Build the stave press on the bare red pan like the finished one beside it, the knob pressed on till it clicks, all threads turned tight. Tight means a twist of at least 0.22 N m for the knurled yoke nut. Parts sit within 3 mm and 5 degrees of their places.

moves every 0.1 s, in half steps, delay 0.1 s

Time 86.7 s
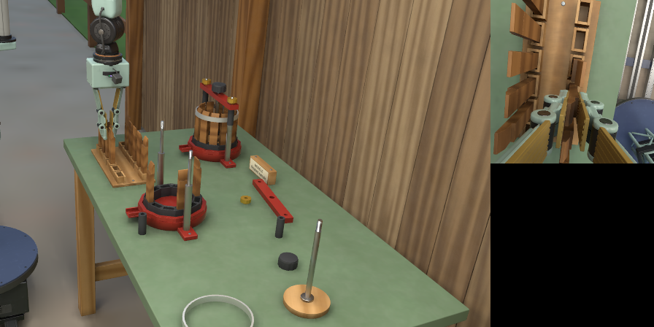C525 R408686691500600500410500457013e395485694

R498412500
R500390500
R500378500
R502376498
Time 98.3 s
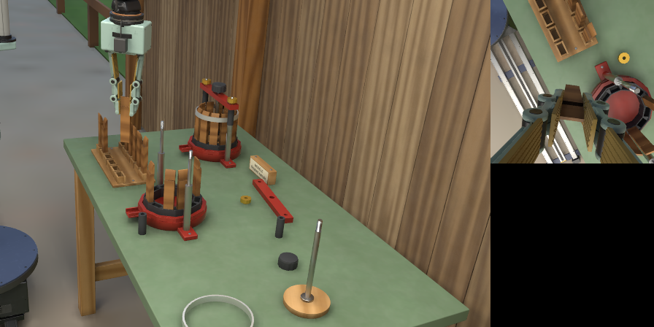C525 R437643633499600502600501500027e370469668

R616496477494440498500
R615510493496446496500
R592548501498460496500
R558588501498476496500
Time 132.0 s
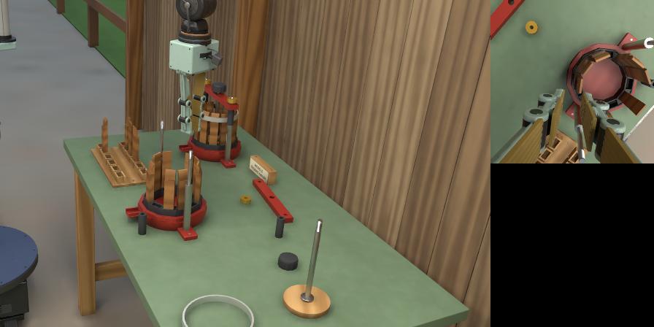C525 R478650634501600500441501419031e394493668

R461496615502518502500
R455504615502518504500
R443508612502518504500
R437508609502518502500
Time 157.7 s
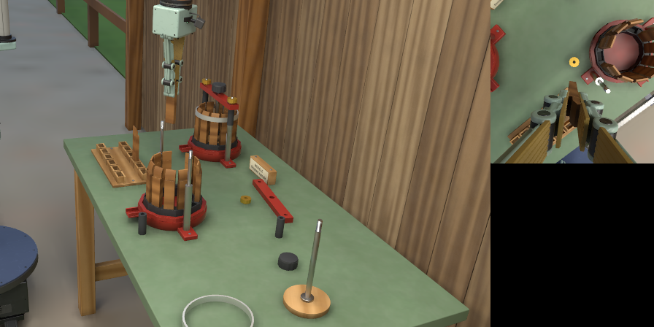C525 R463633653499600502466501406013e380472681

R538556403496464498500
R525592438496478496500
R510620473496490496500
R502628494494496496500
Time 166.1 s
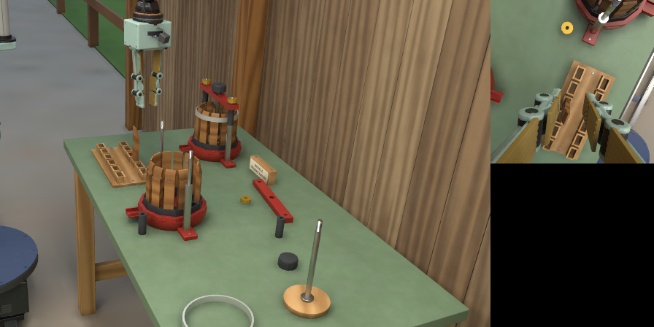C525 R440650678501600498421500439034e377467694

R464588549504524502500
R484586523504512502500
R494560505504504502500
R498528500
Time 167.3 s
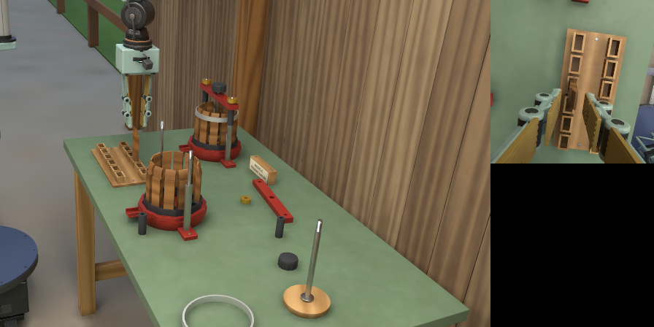C525 R431676689500600500410500457034e393482697

R500558500
R500540500500500498466
R498518500
R500506500
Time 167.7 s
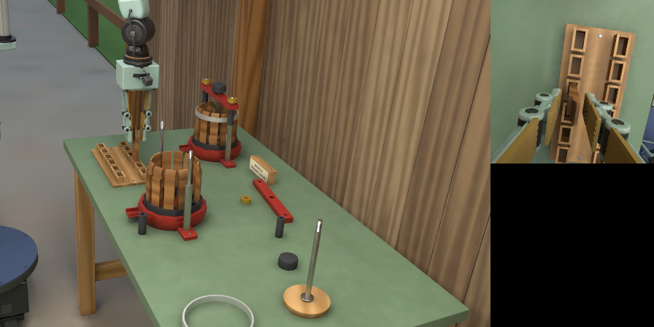C525 R431686689500600500410500457034e399488696

hold
hold
hold
R500496500
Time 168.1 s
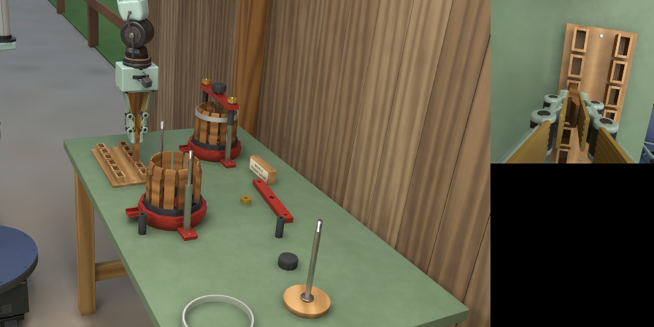C525 R431687689500600500410500457013e399489695

R500474500
R500446500
R500412498500502500500
R506394495
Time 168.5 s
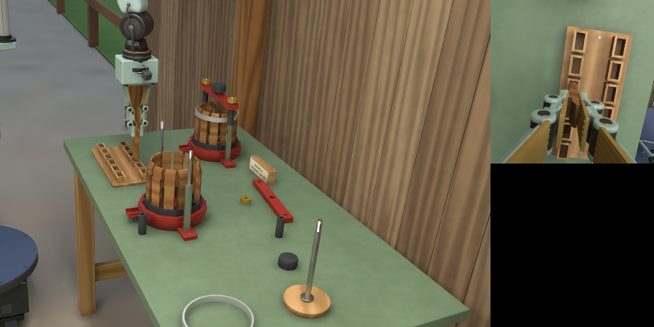C525 R431679689501600500410501457013e395484696

R524392480500510502500
R547404460500518502500
R571428440502526504500
R586450427502532502500
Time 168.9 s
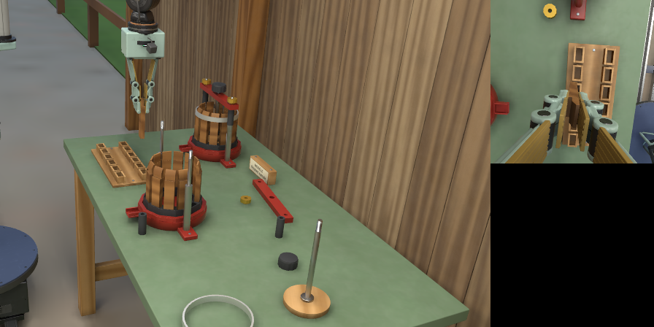C525 R440655681500600500405500469013e381470695

R589462419500534500500
R583464412498534498500
R576460406496534496500
R568462399496536496500
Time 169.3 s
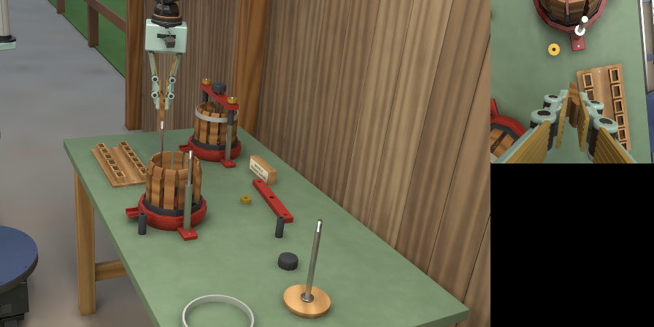C525 R456647666498600501400499490013e383474688

R559464396496536498500
R553462390496536496500
R547462389496536496500
R545462389498536498500
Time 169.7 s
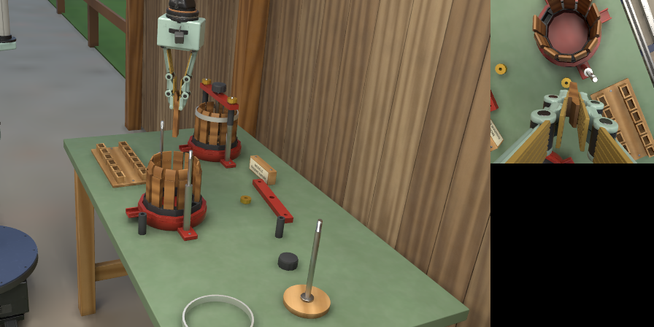C525 R470638640499600501402499521013e385480674

R545462387496534498500
R545466387496534500500
R545472387496536498500
R545490393496534498500
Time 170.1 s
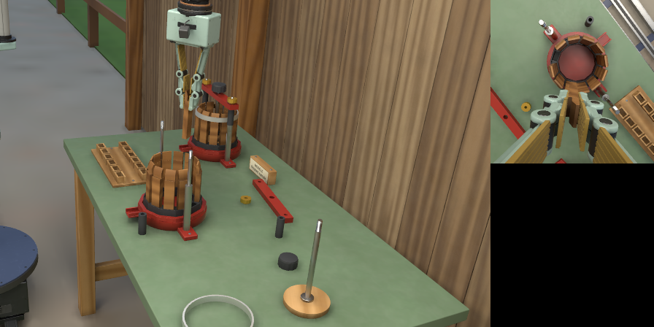C525 R478630620499600501409498542013e387486665

R535540419496526498500
R522590452496514498500
R510622479496506496500
R502626494
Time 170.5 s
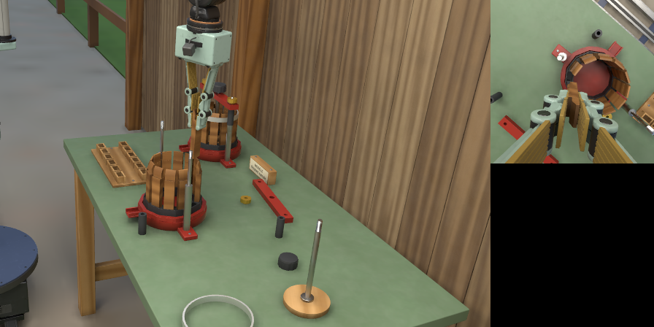C525 R485645605499600502418498556013e395504653

R498624500
R500618500
R500592500
R500564502
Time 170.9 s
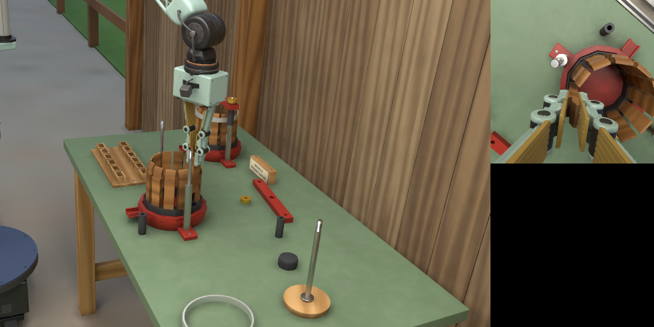C525 R485669604500600501418499557013e401515650

R498530502
R498510500498500500500
hold
hold
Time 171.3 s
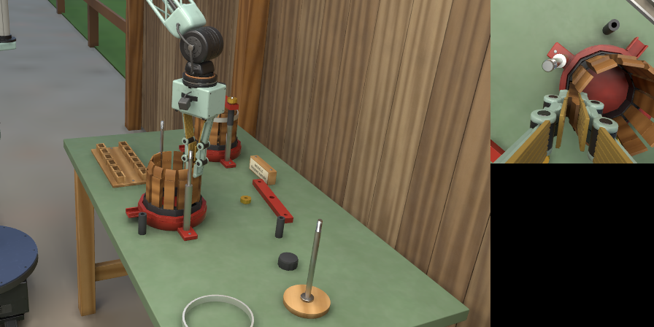C525 R484673604500600500418500557013e402517650

hold
R498504498504500496500
R498506494506500495500
R496508494506500495500
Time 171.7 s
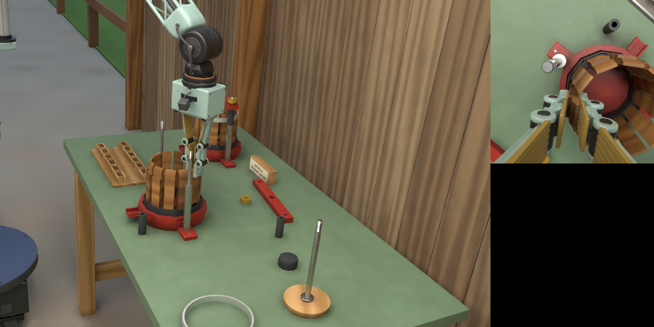C525 R484673604501600501418500557013e401517649

R498510498504500496500
R498510498
hold
R500502498
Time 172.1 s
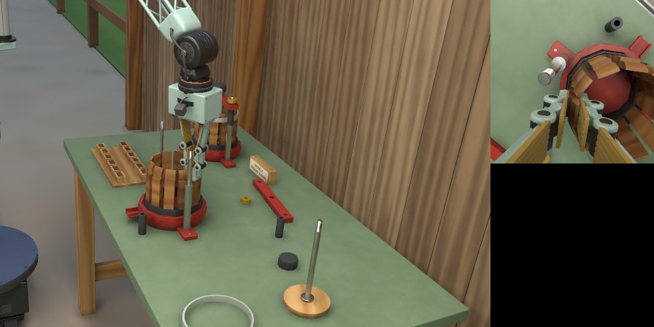C525 R484675603503600504418500557013e400518647

R498502496
R498504496
R500508500498500500500
R502510502496500502500
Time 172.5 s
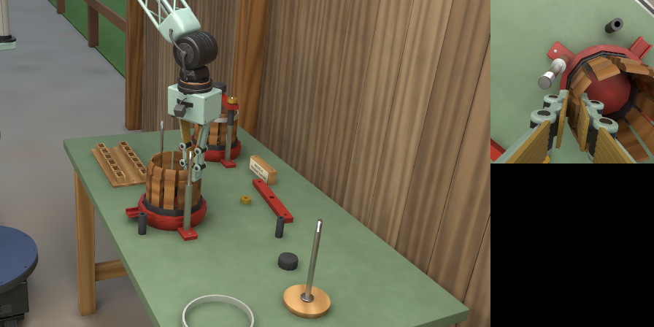C525 R484676603503600504418501557013e400519646

R504512504494500504500
R504510504
hold
hold
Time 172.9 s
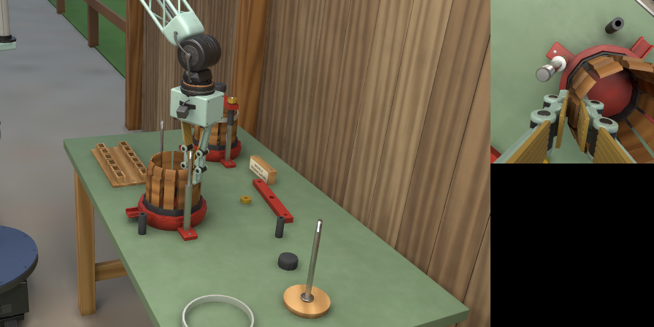C525 R484678604501600501418501557013e402520648

hold
hold
hold
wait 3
R502510504498500500500
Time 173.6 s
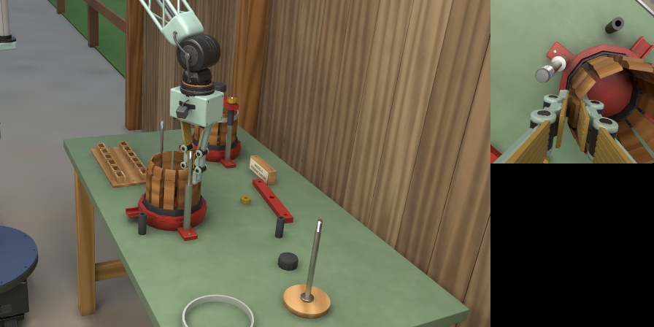C525 R484678604502600501418501557013e402520648

R504520506496500502512
hold
R500504502
hold
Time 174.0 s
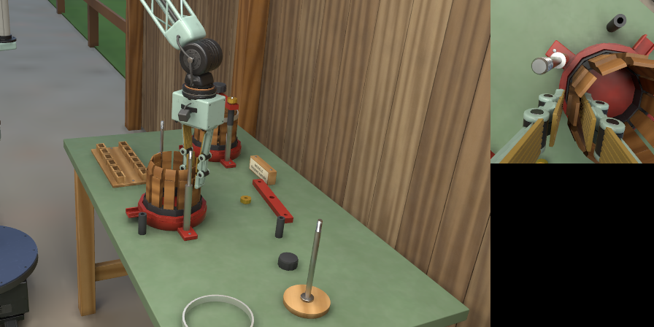C525 R485680605501600499418501557025e403521649

R500498500
R500484500
R500460500
R500432500
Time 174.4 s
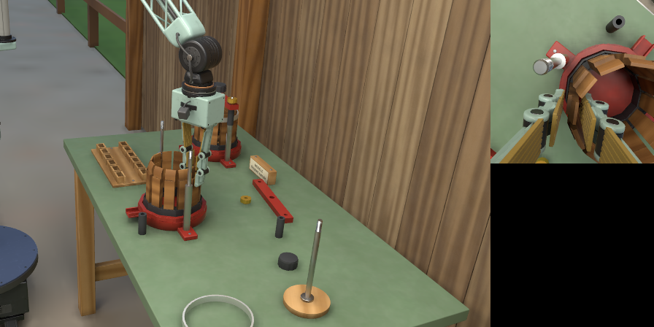C525 R485678605501600499418501557025e403520649

R500416500
R498402500
R498400500
R500404500
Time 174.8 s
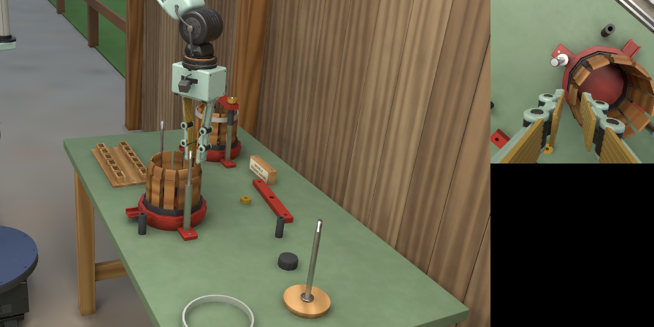C525 R484656605502600499418502557025e396507653

R502412500
R500434500
R500456498
R500482498
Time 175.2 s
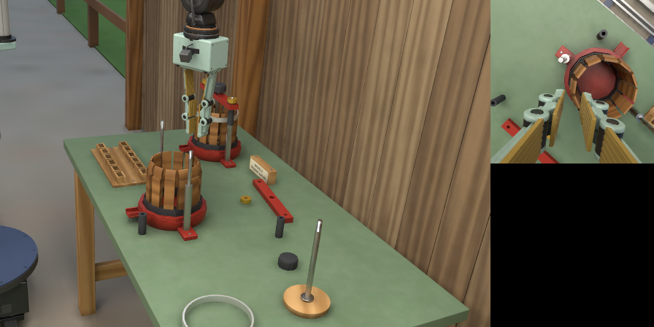C525 R484641605501600499418502557025e392499655

hold
hold
R500500500
hold
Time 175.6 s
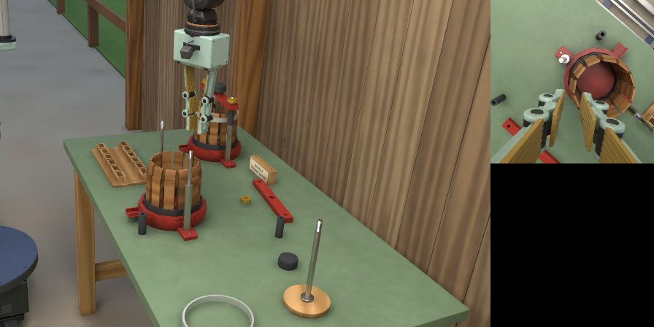C525 R484640604501600500418501557025e393500655

hold
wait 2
R500498500 B502499500
B509496500
B519492500
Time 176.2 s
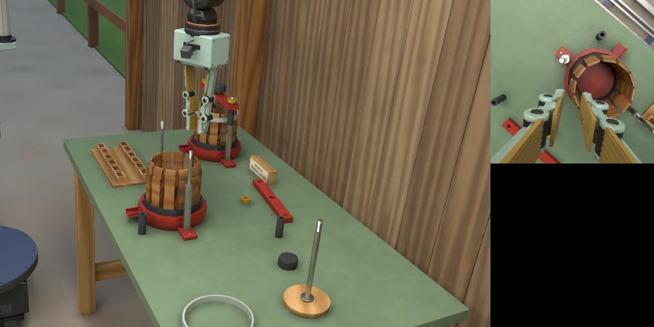C525 R485640604501600499418501557025e393499654

B529488500
B537484500
B545481500
B552478500
